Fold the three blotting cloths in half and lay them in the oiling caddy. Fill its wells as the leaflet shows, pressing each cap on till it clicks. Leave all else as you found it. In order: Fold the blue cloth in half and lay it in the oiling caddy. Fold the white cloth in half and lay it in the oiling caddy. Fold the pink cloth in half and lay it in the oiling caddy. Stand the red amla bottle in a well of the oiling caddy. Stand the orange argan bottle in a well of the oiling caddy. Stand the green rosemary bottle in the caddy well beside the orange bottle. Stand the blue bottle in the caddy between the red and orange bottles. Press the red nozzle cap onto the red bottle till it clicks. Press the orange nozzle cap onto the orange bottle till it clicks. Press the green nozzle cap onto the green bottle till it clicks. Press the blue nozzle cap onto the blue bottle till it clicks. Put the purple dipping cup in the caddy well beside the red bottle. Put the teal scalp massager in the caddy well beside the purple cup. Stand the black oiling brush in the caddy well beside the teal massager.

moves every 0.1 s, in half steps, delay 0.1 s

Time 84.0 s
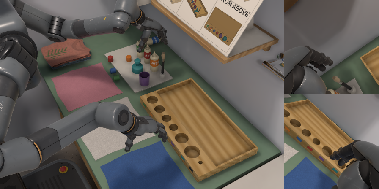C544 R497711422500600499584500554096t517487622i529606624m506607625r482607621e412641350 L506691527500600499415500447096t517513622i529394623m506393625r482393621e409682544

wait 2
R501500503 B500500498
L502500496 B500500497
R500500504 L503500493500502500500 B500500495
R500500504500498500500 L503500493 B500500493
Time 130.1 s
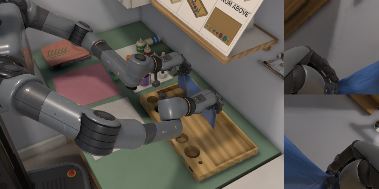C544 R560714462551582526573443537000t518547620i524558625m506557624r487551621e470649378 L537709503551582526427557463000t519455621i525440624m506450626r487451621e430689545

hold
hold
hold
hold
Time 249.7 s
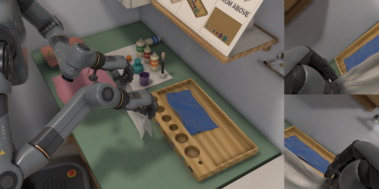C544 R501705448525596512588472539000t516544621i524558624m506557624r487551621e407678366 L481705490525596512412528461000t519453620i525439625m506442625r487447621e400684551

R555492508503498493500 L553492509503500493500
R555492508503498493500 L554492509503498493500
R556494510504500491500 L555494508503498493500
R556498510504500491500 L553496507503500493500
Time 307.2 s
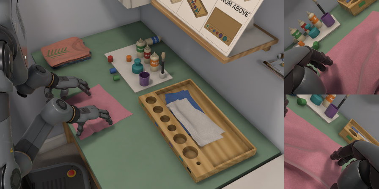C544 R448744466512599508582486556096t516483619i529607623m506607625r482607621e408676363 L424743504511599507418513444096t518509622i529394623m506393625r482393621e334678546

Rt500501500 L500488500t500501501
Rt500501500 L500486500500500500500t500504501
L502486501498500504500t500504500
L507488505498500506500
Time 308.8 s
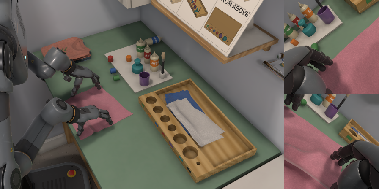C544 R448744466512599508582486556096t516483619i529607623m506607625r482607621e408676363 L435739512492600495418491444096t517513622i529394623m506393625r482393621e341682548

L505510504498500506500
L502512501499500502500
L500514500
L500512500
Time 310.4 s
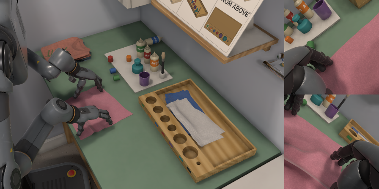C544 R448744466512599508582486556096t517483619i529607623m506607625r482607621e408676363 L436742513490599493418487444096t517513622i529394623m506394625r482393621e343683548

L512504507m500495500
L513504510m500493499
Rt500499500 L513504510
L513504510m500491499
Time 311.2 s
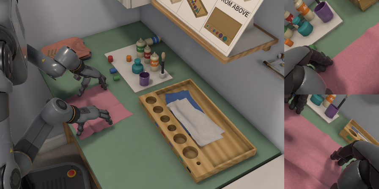C544 R448744466512599508582486556096t517483619i529607623m506607625r482607621e408676363 L441742516489599493418487444096t517513622i529394623m506395625r482393621e346684549

L513506510
L513504510
L515504511
L514504512
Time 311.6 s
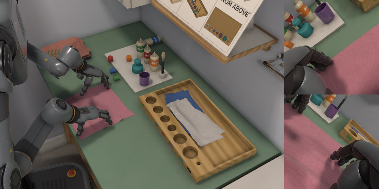C544 R448744466512599508582486556096t517483619i529607623m506607625r482607621e408676363 L444742517489599493418487444096t517513622i529394623m506392624r482393621e348684549

L511504511
L508504508
L508504508m500494499
hold
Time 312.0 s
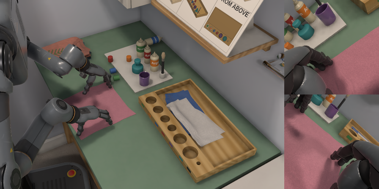C544 R448744466512599508582486556096t517483619i529607623m506607625r482607621e408676363 L446742519489599493418487444096t517513622i529394623m506392624r482393621e350685549

L505504504m500495499
hold
hold
hold
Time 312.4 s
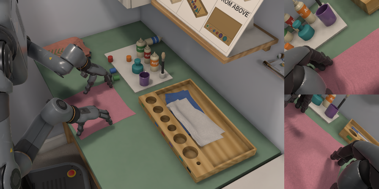C544 R448744466512599508582486556096t517483619i529607623m506607625r482607621e408676363 L447742520489599493418487444096t517513622i529394623m506392624r482393621e350685549

hold
Lm500495499
hold
Lm500496499
Rt499500500
Lm500496500
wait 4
Lm500496499
hold
hold
Rt501500500
hold
hold
R502498501 L499500502
R501494503 L499496502m500497499
R499488502 L500492500
R500486500t500503502e509494495 L500490500m500503500
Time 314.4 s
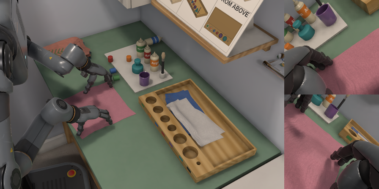C544 R448743466512599508582486556096t517483619i529607623m506607625r482607621e408676363 L447742520489599492418487444096t517513622i529394623m506389624r482393621e350685549

R502486501499500502500t500504503 L498490499501500498500m500503501
R505488504498500504500 L497492497m500503501
R511492509498502504500 L493494495503502497500e495496507
R517492511498502504500 L491494496504502495500
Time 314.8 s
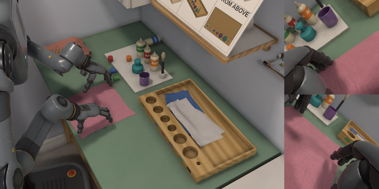C544 R449740466511599507582487556096t517487622i529607623m506607625r482607621e410675363 L446740519490599493418487444096t517513622i529394623m506392624r482393621e350685550

R520492515497500503500 L489496495502502494500
R522494515497500503500 L488496493502500494500
R524498514497502503500 L486498492504500495500
R524498516498502504500 L488500493504502495500
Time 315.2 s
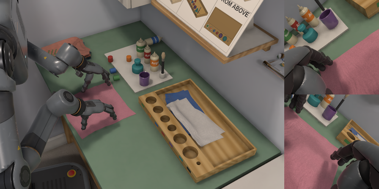C544 R453739469508600505583490555096t517487622i529607623m506607625r482607621e413677366 L444739519494600495417492445096t517513622i529394623m506393625r482393621e347683550

R522498515498500504500 L489502495
R518500514498500504500 L491502496502500496500
R519502512497502503500 L492502494502500494500
R517502511497502503500 L492502494503502497500
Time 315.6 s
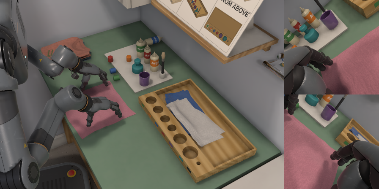C544 R458739473505600504583494555096t517487622i529607623m506607625r482607621e417680370 L442739517497600498416496445096t517513622i529394623m506393625r482393621e344682550

R519502512 L492504494503502497500
R519504512499500502500 L491504496502500496500
R517504511498500504500 L493504497502500496500
R514504508 L495504496502502496500
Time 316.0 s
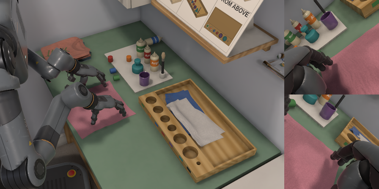C544 R461739475504600502584496554096t517487622i529607623m506607625r482607621e420681373 L440740516499600500416499446096t517513622i529394623m506393625r482393621e342682550

R510502506 L497504497
R507500505500502500500 L496502498
R504502502
hold
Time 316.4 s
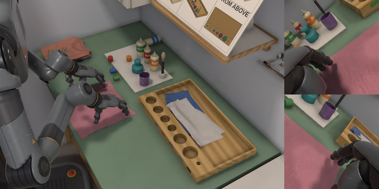C544 R464740477502600501584498554096t517487622i529607623m506607625r482607621e422682375 L439740516501600501416501446096t517513622i529394623m506393625r482393621e341681550

hold
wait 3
Lt499507498i500503501m500510501r501507501
Lt500501500i499511503m500516501r501516503
Lt500499500i498516504m500516501r501516503
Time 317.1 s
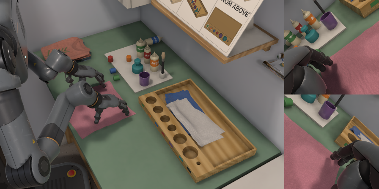C544 R464740477502600501585498553096t517487622i529607623m506607625r482607621e422682375 L439740516501600501416501446096t517515621i529395624m506398625r482397621e341681550

Li498516503m500511502r501516501
Li498516502m500509503r501516500
Li498516501m500509502r501515500
Li498516500m500511501r501512500
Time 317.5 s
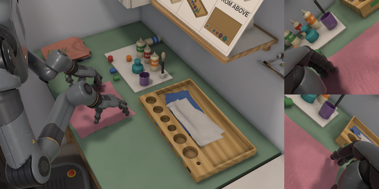C544 R464740477502600501585498553096t517487622i529607623m506607625r482607621e422682375 L439740516501600501416501446082t517512622i527415628m506413628r484418623e341681550

Li499516499m500512500r501511500
Li499515498m500512499r501511499
Li499514498m500512499r501511499
Li499512497m500512498r501511498
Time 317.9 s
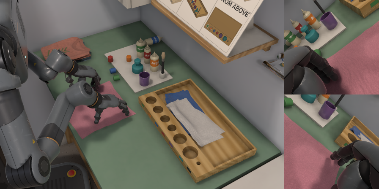C544 R464740477502600501585498553096t517487622i529607623m506607625r482607621e422682375 L439740516501600501416501446067t517512622i525433627m506426628r485431623e341681550

Li499508498m500511498r501510498
Ri500498501m500493500r500496500 Lm500511497
Ri500496501m500484501r501488502 Li500501500m500508498
Ri498484504m500484501r501484503
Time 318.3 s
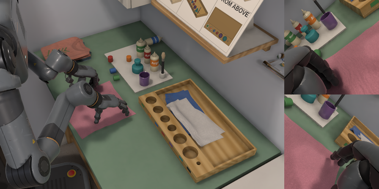C544 R464740477502600501585498553096t517487622i529606624m506603625r482605621e422682375 L439740516501600501416501446053t517513622i524445624m506441625r487443621e341681550

Ri498484504m500490503r501484502 Lr500501500
Ri498484503m500491503r501484501 Lm500501500
Ri498484501m500491502r501484500
Ri498484501m500489501r501486500
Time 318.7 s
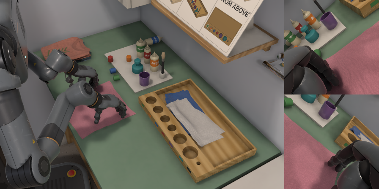C544 R464740477502600501585498553086t517487622i527590628m506590627r484587624e422682375 L439740516501600501416501446051t517513621i524445625m506444624r487444621e341681550

Ri498484500m500488500r501487499
Ri499484499m500488500r501488499
Ri499484498m500488499r501488499
Ri499488498m500488499r501489499
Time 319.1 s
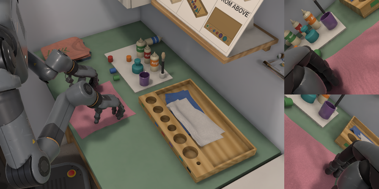C544 R464740477502600501585498553066t517487622i525567628m506573628r486568623e422682375 L439740516501600501416501446051t517513621i524445625m506445624r487445621e341681550

Ri499492498m500488498r501489498
Rm500488497
Ri500497499m500491498
Ri500498499m500495498 L500502500501500498500
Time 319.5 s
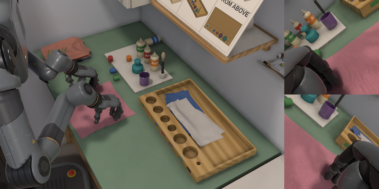C544 R464740477502600501585498553054t517487622i524557626m506559626r487556621e422682375 L439740516501600501416501446051t517513621i524445625m506445624r487445621e341681550

R499502502 L502504501
R498506504501500498500 L501504503503500499500
R498508504 L502504505503502499500
R498508504501502498500e501502503 L502508505501502498500
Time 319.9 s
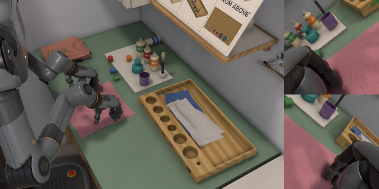C544 R464741477503600502584497553051t517487622i524555625m506555624r487556621e421683376 L440741516502600502415503447051t517513621i524445625m506445624r487445621e341681550

R498510504502502496500 L503510503502502496500
R499512502502502496500 L502510501
R498512499 L500510500
R500510500 L500510500
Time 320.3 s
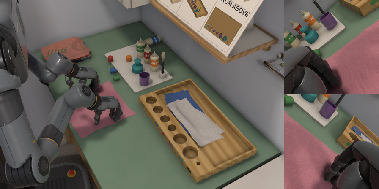C544 R464743478505600502585495552051t517487622i524555625m506555624r487556621e421683377 L440743517504600503415505448051t517513621i524445625m506445624r487445621e342681550

R500508500 L500508500
R500506500 L500506500
L500506500
hold
hold
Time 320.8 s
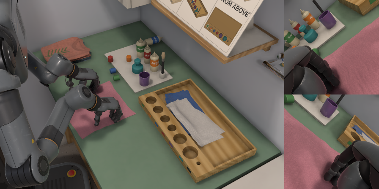C544 R464745478504600502585495552052t517487622i524555625m506555624r487556621e421684377 L440744517504600503415505448051t517513621i524445624m506445624r487445621e342681550

Rt502513502
Rt502516502
R500504500t502516502
Rt502518501
hold
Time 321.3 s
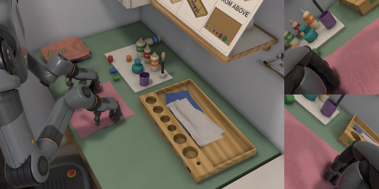C544 R463745478504600502585495552046t518493623i524555625m506556624r487556621e421684377 L440744517504600503415505448051t517513621i524445625m506445624r487445621e342681550

hold
hold
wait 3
Lt503480502
hold
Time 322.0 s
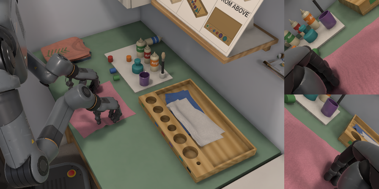C544 R463745477503600502585496552037t518501623i524555625m506556624r487556621e421684377 L440744517504600503415505448051t517513621i524445625m506445624r487445621e342681550

Lt503480502
L503506503t502486501
hold
hold
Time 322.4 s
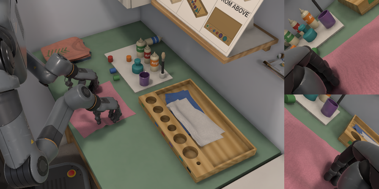C544 R463745477504600502585496552036t519502623i524555625m506556624r487556621e421684377 L439744516503600502415504448039t518500623i524445625m506445624r487445621e342681550

hold
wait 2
Rt504524500
hold
hold
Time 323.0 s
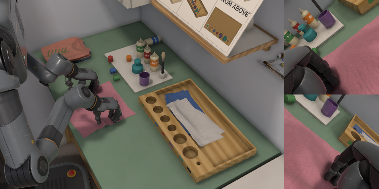C544 R463744477504600502585496552034t519505624i524555625m506556624r487556621e421684377 L439744516503600502415504448038t518500623i524445625m506445624r487445621e342681550

hold
hold
hold
hold
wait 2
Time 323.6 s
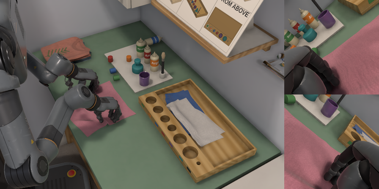C544 R463744477504600502585496552024t520514625i524555625m506556624r487556621e421684377 L439744516503600502415504448038t518499623i524445625m506445624r487445621e342681550

Lt503477500
Lt504475500
hold
hold
hold
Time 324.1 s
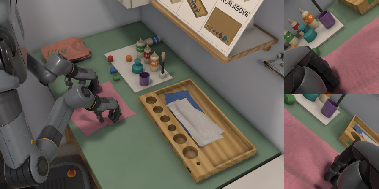C544 R463744477504600502585496552024t520515625i524555625m506556624r487556621e421684377 L439744516503600502415504448029t519490624i524445625m506445624r487445621e342681550

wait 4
R507508503 L508508508
hold
R509506504500500500500
hold
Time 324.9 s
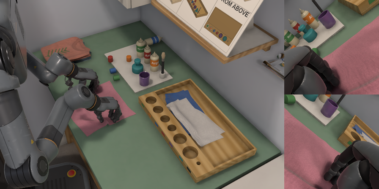C544 R463744477504600502585496553023t521516624i524555625m506556624r487556621e421684377 L439744516503600502415504448026t520487624i524445625m506445624r487445621e342681550

hold
R504506500
hold
hold
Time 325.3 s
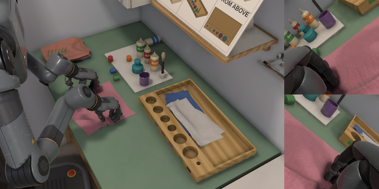C544 R463744478503600502585496553018t522520624i524555625m506556624r487556621e421684377 L440744516503600502415504448025t520487624i524445625m506445624r487445621e342681550

Lt503479500
hold
Lt503478499
Lt504474497
hold
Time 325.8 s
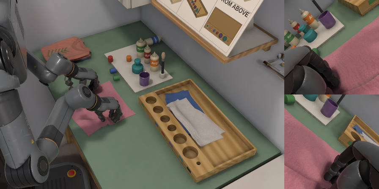C544 R463744477503600502585496553018t522521624i524555625m506556624r487556621e421684377 L439744516503600502415504448022t520483626i524445625m506445624r487445621e342681550

hold
hold
hold
hold
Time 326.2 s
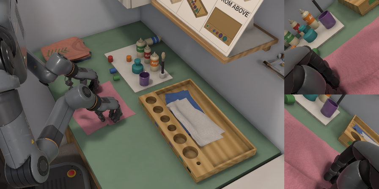C544 R463744477503600502585496553018t522521624i524555625m506556624r487556621e421684377 L439744516503600502415504448011t522472626i524445625m506445624r487445621e342681550

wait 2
Rt501514500
Rt502518499
Rt502520499
R506508502t502517498
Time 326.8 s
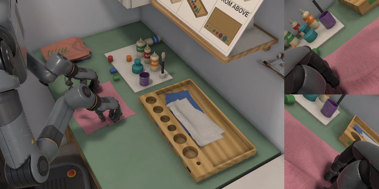C544 R463744477503600502585496553015t522524625i524555625m506556624r487556621e421683377 L439744516504600502415504448008t522470625i524445625m506445624r487445621e342681550

hold
hold
hold
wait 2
Rt494504499i500495500m500496501r500495500 L505510504499500502500t494494498i500505500m500505500r500505500
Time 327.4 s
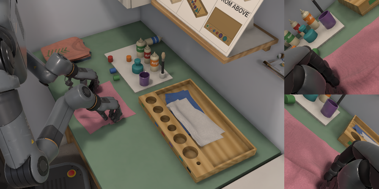C544 R463744478504600502585496553005t523534625i524555625m506556624r487556621e421684377 L440744516504600502415504448007t522469625i524445625m506445624r487445621e342681550

R504508500497502501500
Ri499494499m500495500r500495500 Li499506499m500505500r500505500
Ri500495499m500494500r500495500 Lm500501499r500505500
Rt499518494i499491497m500496498 L500508506502500501500t500481494i499508497m500503498
